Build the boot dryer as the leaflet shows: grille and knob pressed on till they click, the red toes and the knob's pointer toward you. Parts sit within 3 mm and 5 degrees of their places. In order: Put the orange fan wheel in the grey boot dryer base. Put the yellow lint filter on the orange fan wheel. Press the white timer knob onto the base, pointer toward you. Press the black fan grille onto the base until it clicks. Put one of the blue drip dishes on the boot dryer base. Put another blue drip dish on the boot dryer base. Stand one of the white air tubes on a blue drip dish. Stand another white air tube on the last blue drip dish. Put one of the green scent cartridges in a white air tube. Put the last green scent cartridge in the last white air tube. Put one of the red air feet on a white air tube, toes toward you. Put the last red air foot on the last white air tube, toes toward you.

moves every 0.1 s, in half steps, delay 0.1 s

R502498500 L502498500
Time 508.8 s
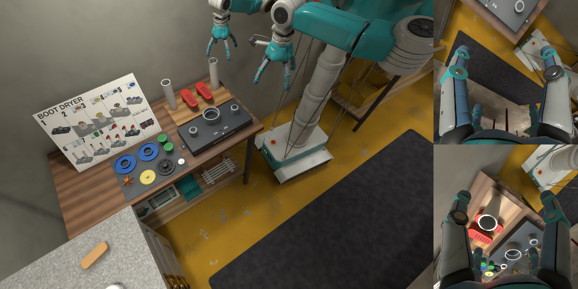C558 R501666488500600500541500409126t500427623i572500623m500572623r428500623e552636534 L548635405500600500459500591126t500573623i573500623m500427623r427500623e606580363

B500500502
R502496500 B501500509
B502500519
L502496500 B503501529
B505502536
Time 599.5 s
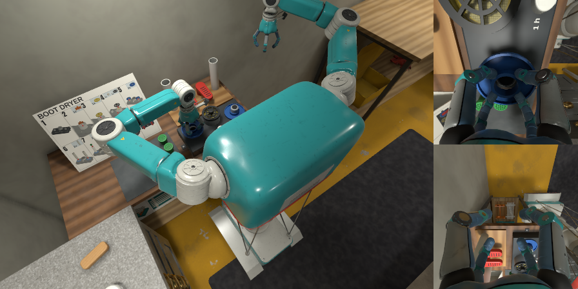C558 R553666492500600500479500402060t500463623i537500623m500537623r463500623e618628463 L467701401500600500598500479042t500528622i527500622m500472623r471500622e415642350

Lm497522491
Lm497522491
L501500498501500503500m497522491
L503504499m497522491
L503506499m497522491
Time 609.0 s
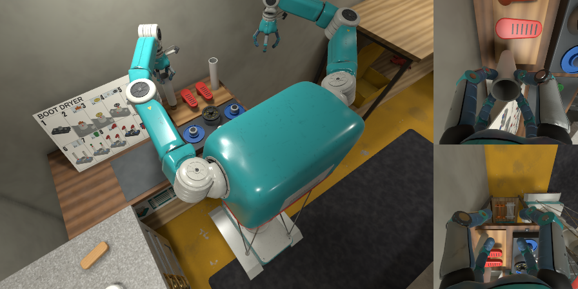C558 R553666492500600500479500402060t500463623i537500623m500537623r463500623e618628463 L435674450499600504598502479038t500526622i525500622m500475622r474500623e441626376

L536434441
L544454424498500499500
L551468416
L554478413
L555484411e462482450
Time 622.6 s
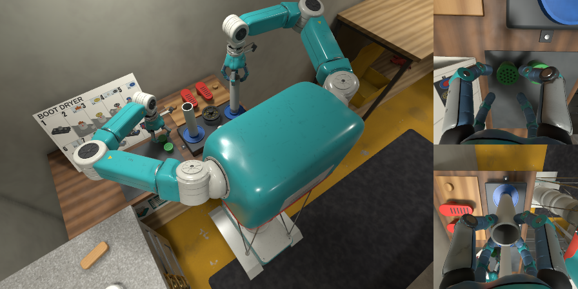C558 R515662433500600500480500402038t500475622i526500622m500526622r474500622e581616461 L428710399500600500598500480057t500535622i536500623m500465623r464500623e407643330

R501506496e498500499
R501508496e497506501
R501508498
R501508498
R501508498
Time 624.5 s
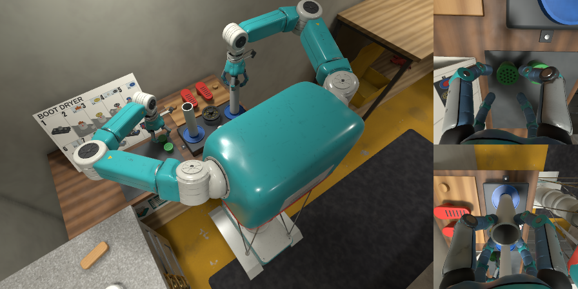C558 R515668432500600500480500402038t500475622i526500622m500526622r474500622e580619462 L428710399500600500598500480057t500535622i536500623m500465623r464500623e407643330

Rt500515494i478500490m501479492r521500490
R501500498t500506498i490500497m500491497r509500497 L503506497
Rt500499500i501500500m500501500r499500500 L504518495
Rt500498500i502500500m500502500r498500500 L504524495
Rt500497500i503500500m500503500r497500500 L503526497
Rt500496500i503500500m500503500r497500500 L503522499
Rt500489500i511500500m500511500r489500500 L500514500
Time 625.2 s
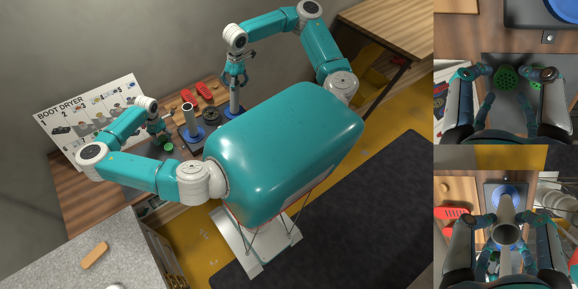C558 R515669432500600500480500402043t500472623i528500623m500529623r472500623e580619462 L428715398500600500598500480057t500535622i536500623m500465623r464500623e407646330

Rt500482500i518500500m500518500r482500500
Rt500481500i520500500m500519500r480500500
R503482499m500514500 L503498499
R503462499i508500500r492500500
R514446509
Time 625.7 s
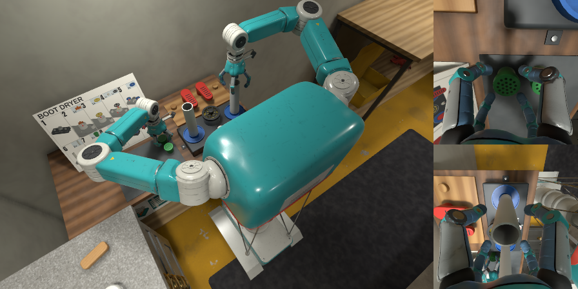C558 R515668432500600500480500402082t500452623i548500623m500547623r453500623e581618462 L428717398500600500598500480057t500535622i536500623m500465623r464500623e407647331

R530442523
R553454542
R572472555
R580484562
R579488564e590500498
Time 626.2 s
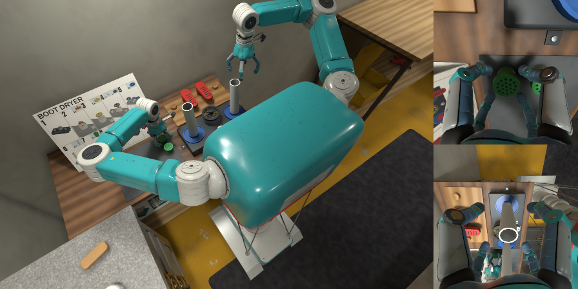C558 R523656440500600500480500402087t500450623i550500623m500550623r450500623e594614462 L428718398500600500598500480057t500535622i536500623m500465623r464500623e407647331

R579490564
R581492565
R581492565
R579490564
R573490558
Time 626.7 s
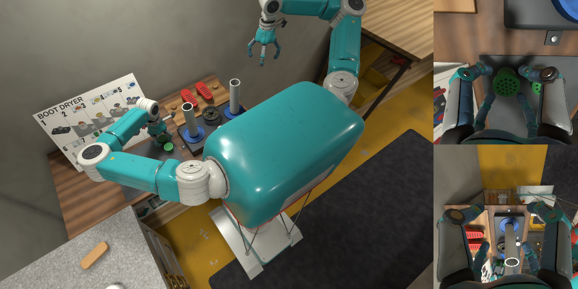C558 R545654458500600500480500402087t500450623i550500623m500550623r450500623e618615460 L428718398500600500598500480057t500535622i536500623m500465623r464500623e407647331

R563492550
R550494539
R538496531
R524496517
hold
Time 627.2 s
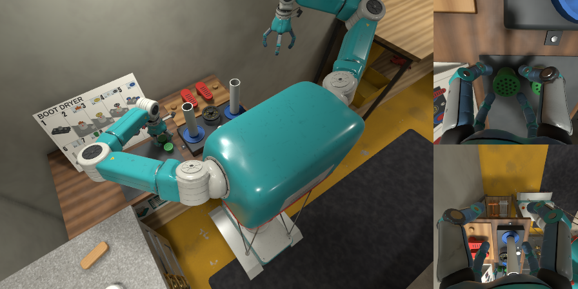C558 R562653472500600500480500402087t500450623i550500623m500550623r450500623e631616455 L428718398500600500598500480057t500535622i536500623m500465623r464500623e407647331

hold
hold
hold
Lt500499500i498500500m500502500r502500500
Lt500496500i496500500m500504500r505500500
hold
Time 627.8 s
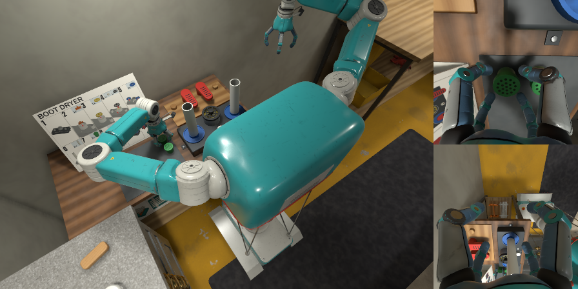C558 R564653474500600500480500402087t500450623i550500623m500550623r450500623e632616455 L428718398500600500598500480057t500535623i535500623m500465623r464500623e407647331

Li495500500m500504500r505500500
Lt500497500i496500500m500504500r505500500
Lt500496500i496500500m500504500r505500500
Li496500500m500504500r505500500
Lt500497500i496500500m500504500r505500500
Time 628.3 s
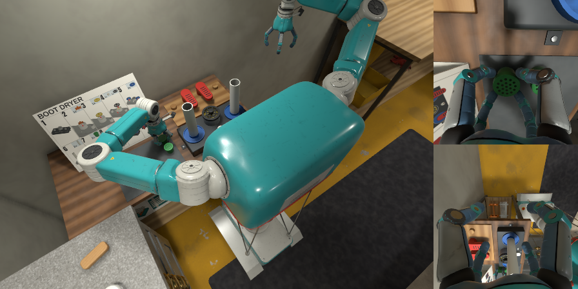C558 R564653474500600500480500402087t500450623i550500623m500550623r450500623e632616455 L428718398500600500598500480044t500529622i529500623m500471623r472500623e407647331

Lt500497500i496500500m500504500r505500500
Lt500497501i498500500m500504500r499500500
Lt500500501m500501500r502500500
Lt500495498i491500497m500509497r510500496
Lt500490496i484500494m500516494r519500493
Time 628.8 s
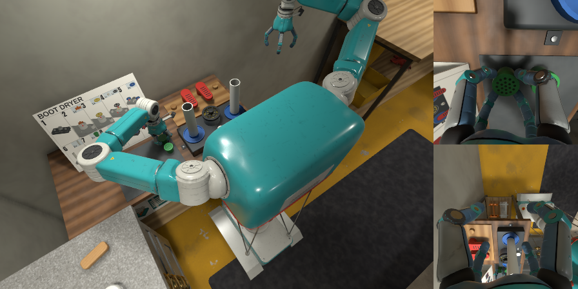C558 R564653474500600500480500402087t500450623i550500623m500550623r450500623e632616455 L428717398500600500598500480040t500527624i527500623m500474623r474500624e407647331

Lt500491496i486500495m500514495r516500494
L501496498r514500494
L501484498m500512495
L501468498
L503450499
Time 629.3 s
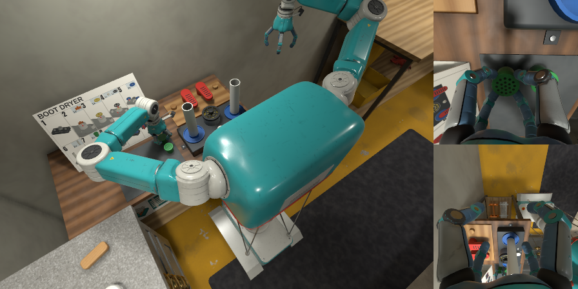C558 R564653474500600500480500402087t500450623i550500623m500550623r450500623e632616455 L428716398500600500598500480037t500526622i526500623m500475623r476500623e407646331

L503434499
L501416496
L501400496
L503394499
L503392499
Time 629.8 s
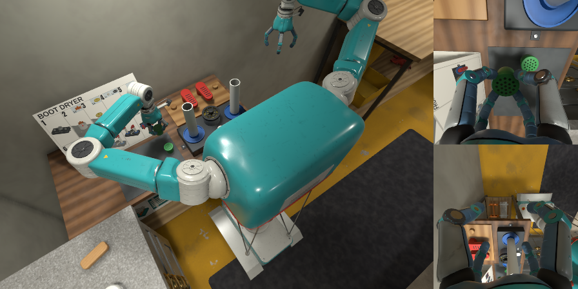C558 R564653474500600500480500402087t500450623i550500623m500550623r450500623e632616455 L428694398500600500598500480037t500526622i526500623m500475623r476500623e406637329

L506390500
L512392502
L527396508
L544402514
L559412519e523456542
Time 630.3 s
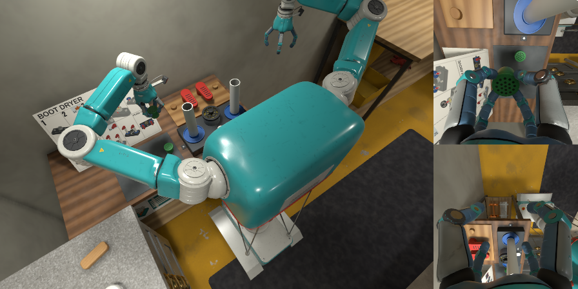C558 R564653474500600500480501402087t500450623i550500623m500550623r450500623e632616455 L432666400500600500598500480037t500526622i526500623m500475623r476500623e408624331

Re499494497 L568420524e529456551
L579434528e535456555
L589448532e544448556
L594462534e549456560
L598472535
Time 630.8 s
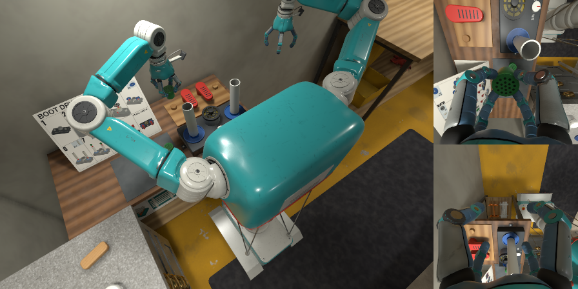C558 R564653474500600500480501402087t500450623i550500623m500550623r450500623e632615454 L451649407500600500598500480037t500526622i526500623m500475623r476500623e417611345

L597480537
L597484537
L600488536
L602492536
L599494538501500503500
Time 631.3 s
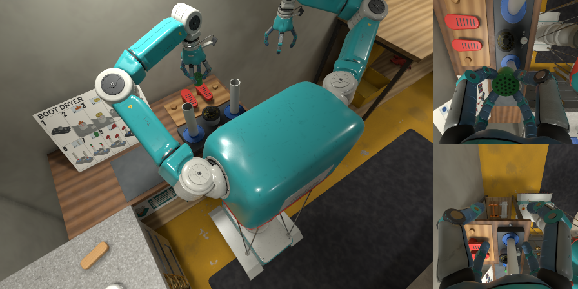C558 R564653474500600500480501402087t500450623i550500623m500550623r450500623e632615454 L478644418500600500598500480037t500526622i526500623m500475623r476500623e433605363

L599496538
L592498533
L579500528
L562500522
L547500517
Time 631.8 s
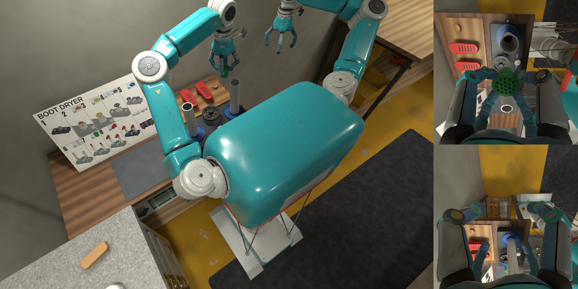C558 R564653474500600500480501402087t500450623i550500623m500550623r450500623e632615454 L505644428499600500598501480037t500526622i526500623m500475623r476500623e455603376

L527498508
Li486501495r513501495
L501496498
hold
L503498499
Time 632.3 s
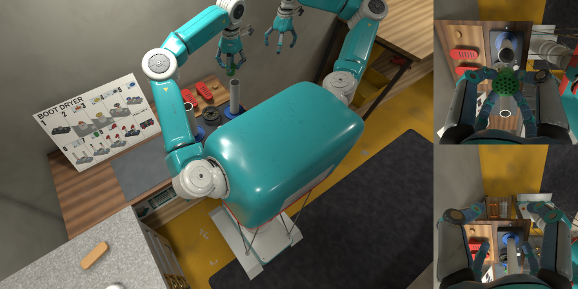C558 R564653474500600500480500402087t500450623i550500623m500550623r450500623e632615454 L510644430500600500598500480037t500526622i526500623m500475623r476500623e461603378

L508506501501500498500
L513516505503500497500
L517528506
L521536507503500499500
L515536505503500497500
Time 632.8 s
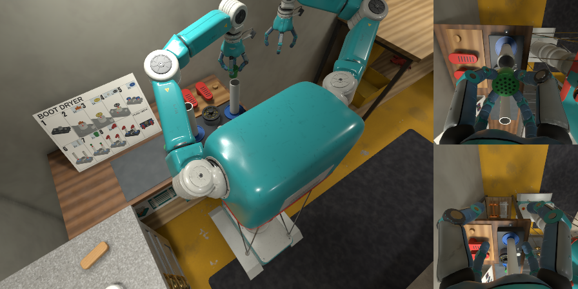C558 R564653474500600500480500402087t500450623i550500623m500550623r450500623e632615454 L513649432501600502598499480037t500526622i526500623m500475623r476500623e462605379

L508530503505500498500
L502520501
L501514498
hold
L501500498
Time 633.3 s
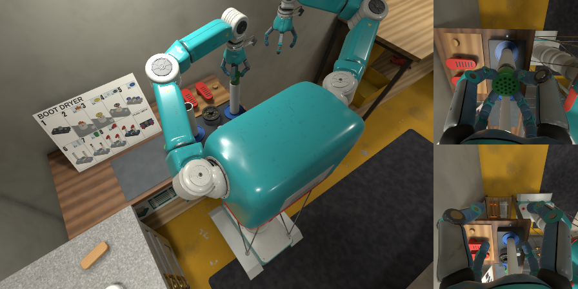C558 R564653474500600500480500402087t500450623i550500623m500550623r450500623e632615454 L514656432502600504598498480037t500526622i526500623m500475623r476500623e461609381

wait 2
L501498498
L501502496
L501506496
L501508498
L501508498
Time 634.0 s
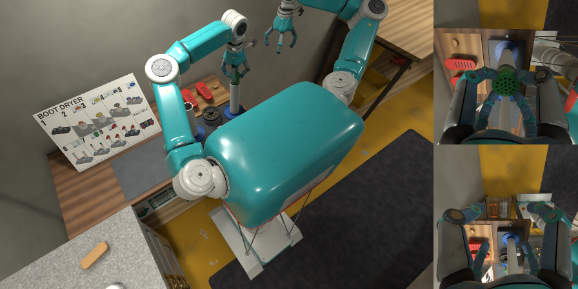C558 R564653474500600500480500402087t500450623i550500623m500550623r450500623e632615454 L514657432503600504598498480037t500526622i526500623m500475623r476500623e461610381

L501508496
L501508496i486501495r513501496
L501506498
L501506498
L503508499
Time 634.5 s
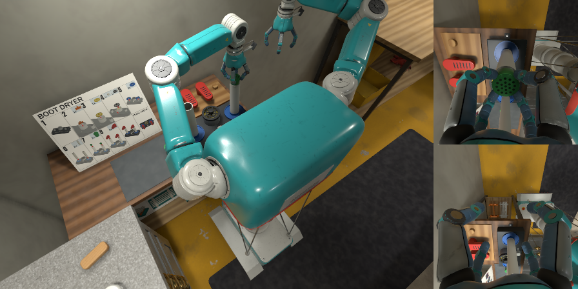C558 R564653474500600500480500402087t500450623i550500623m500550623r450500623e632615454 L514660432502600504598498480037t500526622i526500623m500475623r475500623e460611381

L503508499
L501506498
L501506498i487501495r513501495
L501508498
L501508498
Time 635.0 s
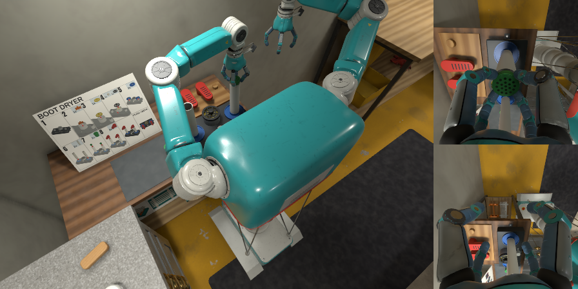C558 R564653474500600500480500402087t500450623i550500623m500550623r450500623e632615454 L514663432503600504598498480037t500526622i526500623m500475623r475500623e460613382

L501506498
L501506498i487501495r513501495
Li487501495r513501495
Lt500491497i486501495m500513495r514501495
Lt500490496i484501494m500515494r516501494
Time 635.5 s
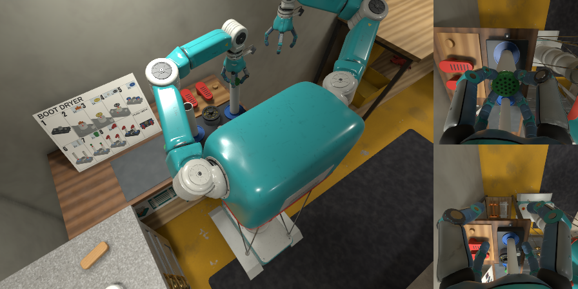C558 R564653474500600500480500402087t500450623i550500623m500550623r450500623e632615454 L514665432502600504598498480037t500526622i526500623m500476623r476500623e460614382

Lt500488495i482501492m500517493r518501493
L501498498i481501492m500518492r519501492
Li481501492r519501492
Lt500488495i481501492r519501492
Li481501492r519501492
Li481501492r519501492
Li481501492r519501492
Li481501492r519501492
Li481501492r519501492
Lt500490496i485501494m500514494r515501494
Lt500496499i494500498m500506498r506500498
Lt500501500i501500500m500499500r499500500
Lt500502500i502500500m500498500r498500500
Lt500503500i503500500m500497500r497500500
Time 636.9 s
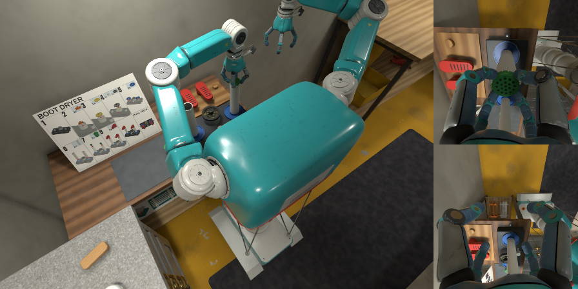C558 R564653474500600500480500402087t500450623i550500623m500550623r450500623e632615454 L514665432502600504598498480039t500527623i527500623m500474623r474500623e460614382

Lt500504500i504500500m500496500r496500500
Lt500508500i507500500m500492500r490500500
Lt500506500m500492500r492500500
Li505500500
hold
L501494498
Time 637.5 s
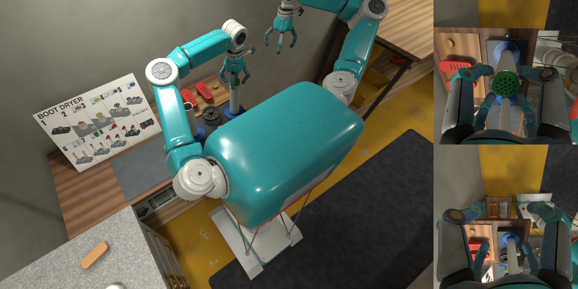C558 R564653474500600500480500402087t500450623i550500623m500550623r450500623e632615454 L514665432502600504598498480056t500535623i535500623m500465623r465500623e459614382

L501480498
L499462496
L480454484
L457454472498498499500
L435466457498496499500
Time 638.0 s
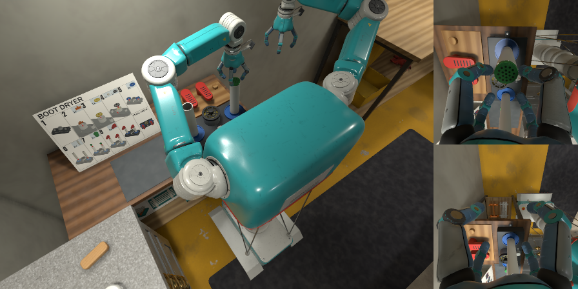C558 R564653474500600500480500402087t500450623i550500623m500550623r450500623e632615454 L511657430503600504598498480057t500535623i535500623m500464623r464500623e458611380

L421480448497494501500
L413488446
L413490446497496501500
L413490446
L413492446500496500500
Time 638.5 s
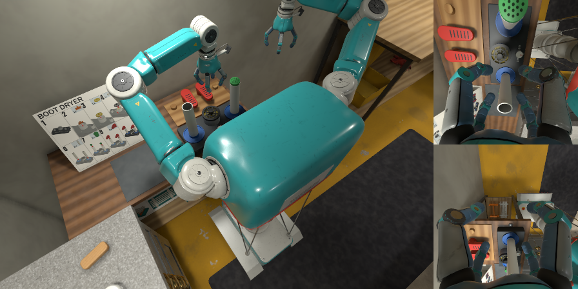C558 R564653474500600500480500402087t500450623i550500623m500550623r450500623e632616454 L491653418502600503599499484057t500535623i535500623m500464623r464500623e437609368

L413494446498496499500
L413498446497496501500
L413502447497496501500
L414506448500496500500e450510420
L414516448500496500500e455514418
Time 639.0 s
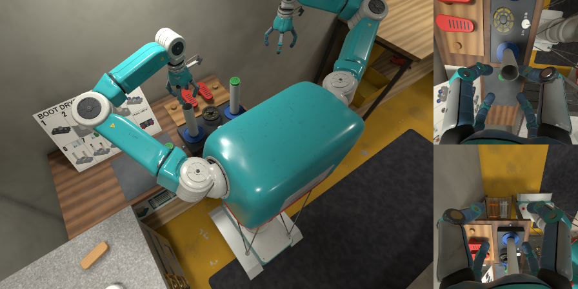C558 R564653474500600500480500402087t500450623i550500623m500550623r450500623e632616454 L466653404501600502599499488057t500535623i535500623m500464623r464500623e419611348

L416526449497496501500e461520420
L423538453497496501500
L431552456500496500500
L443568463500496500500
L456582474499496502500
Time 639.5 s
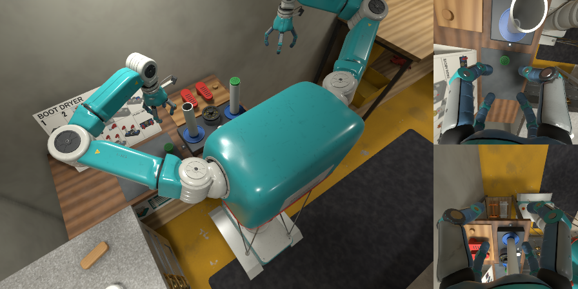C558 R564653474500600500480500402087t500450623i550500623m500550623r450500623e632616454 L442664389501600502600499492057t500535623i535500623m500464623r464500623e409617326

L474592484497496501500
L490598492498494499500
L497600497499494502500e493542502
L500598500499496502500e496544511
L502588501500496500500e498542512
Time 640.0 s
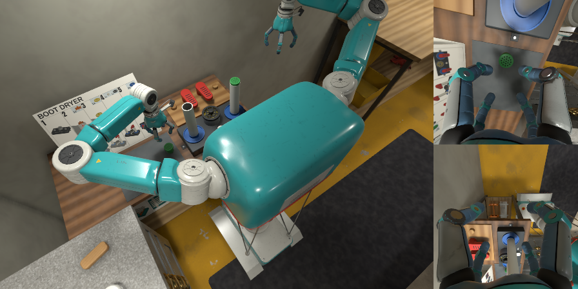C558 R564653474500600500480500402087t500450623i550500623m500550623r450500623e632616454 L437689386501600500600499496057t500535623i535500623m500464623r464500623e405629321

L501578498500496500500
L501560498499496502500
L500542500
L501524498500498500500
hold
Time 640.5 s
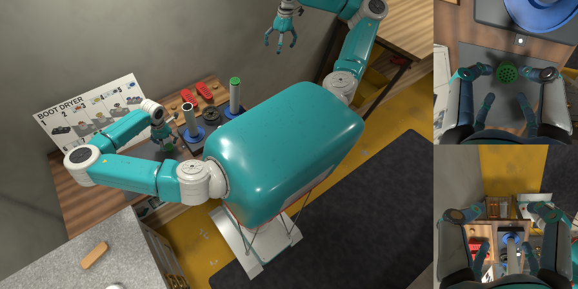C558 R564653474500600500480500402087t500450623i550500623m500550623r450500623e632615454 L437709386500600499600500499057t500535623i535500623m500464623r464500623e405638324

hold
hold
L503508497502500501500
L503518497
L503524497502498501500
L501524498
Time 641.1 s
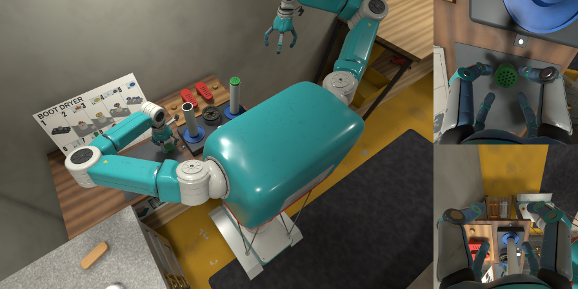C558 R564653474500600500480500402087t500450623i550500623m500550623r450500623e632615454 L437712386500600500600500500057t500535623i535500623m500464623r464500623e405640324

L501520496
L501512498
L503504499
hold
L501498498
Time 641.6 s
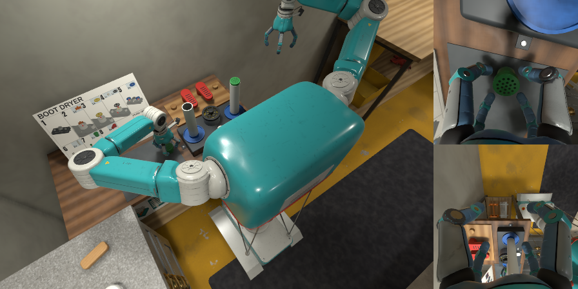C558 R564653474500600500480500402087t500450623i550500623m500550623r450500623e632615454 L437717386500600501600500501057t500535623i535500623m500464623r464500623e405643324

hold
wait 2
Lt500496500i495500500m500504500r505500500
hold
Lr505500500
Lt500496500i495500500m500504500r505500500
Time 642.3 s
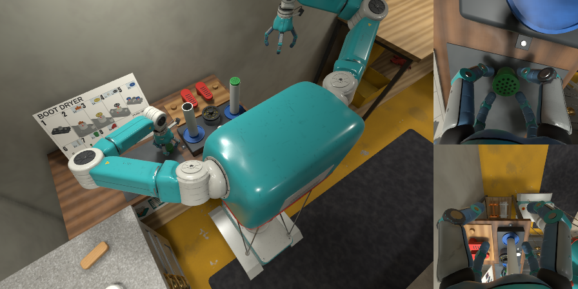C558 R564653474500600500480500402087t500450623i550500623m500550623r450500623e632615454 L437717386500600501600500501051t500532623i532500623m500467623r468500623e405643324

Li496500500m500504500r505500500
Lt500496500i496500500r505500500
Lt500496500i496500500m500504500r505500500
Li496500500m500504500r505500500
Lt500496501i495500500r501500500
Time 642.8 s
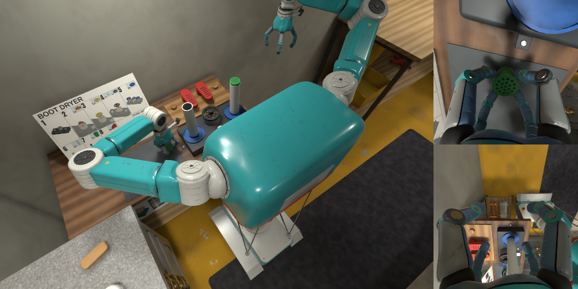C558 R564653474500600500480500402087t500450623i550500623m500550623r450500623e632615454 L437717386500600501600500501041t500527623i527500623m500472623r473500623e405643324

Lt500501500i501500500m500504500
Lt500498499i496500499m500503499r506500498
Lt500493497i489500496m500510497r514500495
Lt500487495i481500492m500517493r521500491
Lt500486495i479500491m500519492r521500491
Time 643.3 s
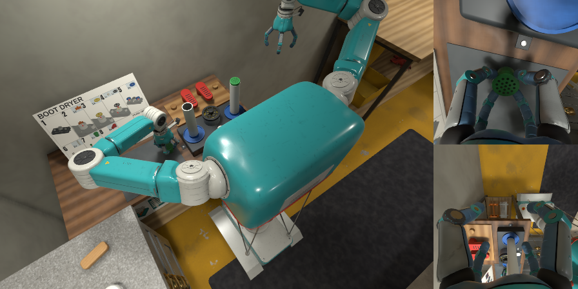C558 R564653474500600500480500402087t500450623i550500623m500550623r450500623e632615454 L437717386500600501600500501038t500526623i526500623m500474623r475500623e405643324

L503490499m500518492
L503474499
L501456498500502500500
L501440498500504500500
L503422499500506500500
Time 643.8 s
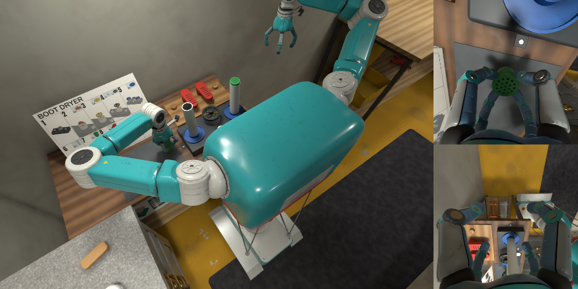C558 R564653474500600500480500402087t500450623i550500623m500550623r450500623e632615454 L437712386500600501600500500036t500525623i525500623m500475622r475500623e405641323

L503404499500508500500
L503394497500508500500
L503392497500506500500e506442496
L508392501500506500500e508448503
L519394507500508500500e510456514
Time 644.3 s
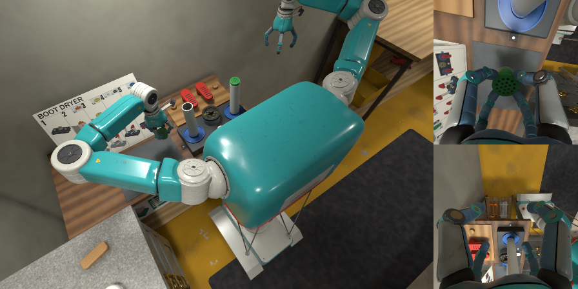C558 R564653474500600500480500402087t500450623i550500623m500550623r450500623e632615454 L438684386500600501600500493036t500525623i525500623m500475622r475500623e406627321

L529398513498508499500e512458526
L542404519498506499500
L553410523500506500500
L561414526500508500500
L561424526500508500500
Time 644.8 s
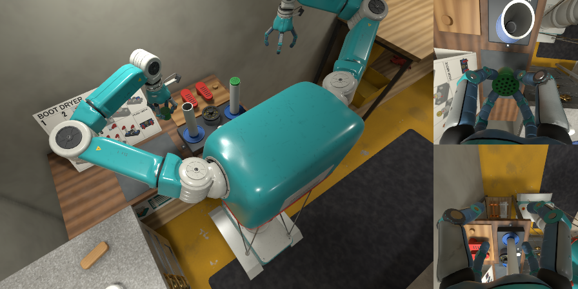C558 R564653474500600500480500402087t500450623i550500623m500550623r450500623e632616454 L448658391500600501599500486036t500525623i525500623m500475622r475500623e410616329

L558436527500506500500
L549450522500506500500
L539462516500508500500
L524476509
L511488504
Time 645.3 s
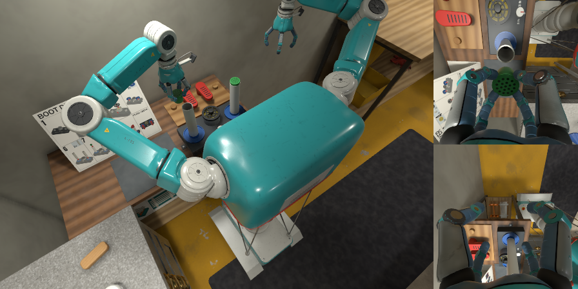C558 R564653474500600500480501402087t500450623i550500623m500550623r450500623e632616454 L461644398500600500598500480036t500525623i525500623m500475622r475500623e417608342

hold
hold
hold
hold
hold
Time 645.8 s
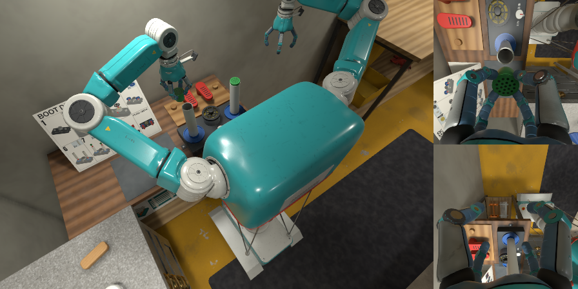C558 R564653474500600500480500402087t500450623i550500623m500550623r450500623e632616454 L462643398500600500598500480036t500525623i525500623m500475622r475500623e418607343

L501498498
hold
L501498498
hold
hold
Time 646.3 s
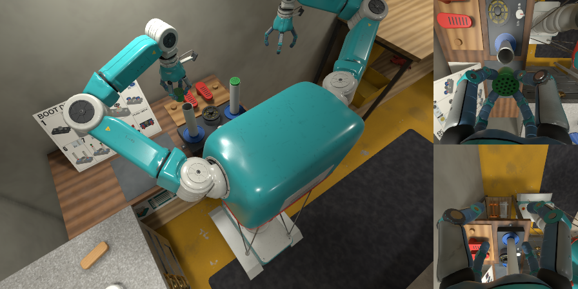C558 R564653474500600500480500402087t500450623i550500623m500550623r450500623e632616454 L462644398500600500598500480036t500525623i525500623m500475622r475500623e418607343

L508508503
L516520508
L520530509503502499500e503508514
L518536509
L513536507
